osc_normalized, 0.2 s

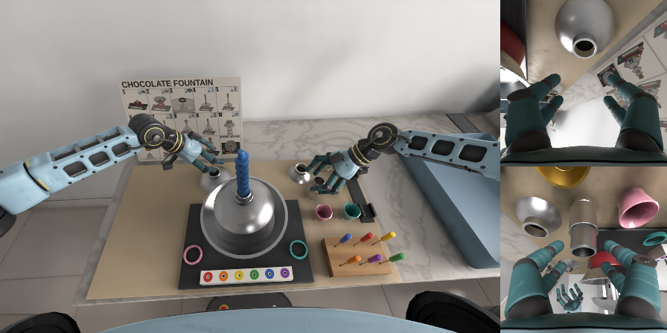R 454 -226 107, 1 58 -82, -100 1 0, 54, tips 19 -35 131, 19 35 131, -19 35 131, -19 -35 131. L 538 104 136, 28 -50 -82, 87 50 -1, 64, tips 18 41 132, 19 -40 131, -19 -40 131, -19 40 131. Base. Head -3 54. Camera 127 -4 644, 59 -3 -81, -5 -100 0

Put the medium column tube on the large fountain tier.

[0.000, 0.000, 0.000, 0.000, 0.000, 0.000, 0.08, 0.000, 0.019, 0.000, 0.000, -0.020, -0.001, 0.000, -0.019, 0.000, 0.000, 0.019, 0.000, 0.000, 0.000, 0.000, 0.000, 0.000, 0.000, -0.15, 0.000, 0.000, 0.000, 0.000, 0.000, 0.000, 0.000, 0.000, 0.000, 0.000, 0.000, 0.000, 0.000, 0.000, 0.000, 0.000, 0.000]
